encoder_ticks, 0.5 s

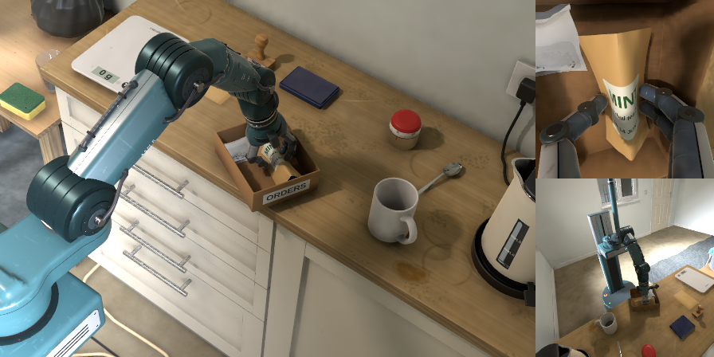R joints 4 0 55 82 -12 29 33, 648 -61 875, 24 -12 -96, 86 -44 27, 29, tips 0 -24 122, 10 20 124, -10 20 124. Torso joints 713. Camera -266 -641 2067, 55 36 -76, 59 -80 5
2089,2050,2675,2980,1908,2377,2426,29,0,-24,122,10,20,124,-10,20,124,713

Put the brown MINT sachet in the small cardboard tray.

2089,2050,2673,2983,1908,2376,2427,54,0,-37,122,10,31,123,-10,32,124,712
